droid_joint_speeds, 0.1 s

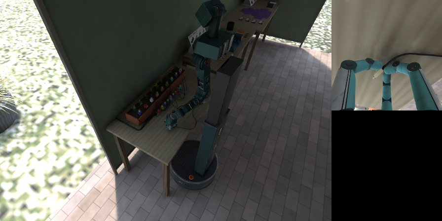R joints -74 -22 102 -41 -72 -89, 199 169 831, 2 10 -99, -100 9 -1, 5, tips 0 -20 138, 2 1 135, -8 5 134. Torso joints 832. Base. Camera -375 1015 2154, 40 -55 -73, -81 -58 -1

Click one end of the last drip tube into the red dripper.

[0.01, 0.01, -0.06, -0.01, 0.05, 0.02, 1.00, 0.000, -0.140, 0.110, 0.120, 0.060, 0.140, -0.120, 0.070, 0.130, 0.000, 0.000, 0.000, 0.00]
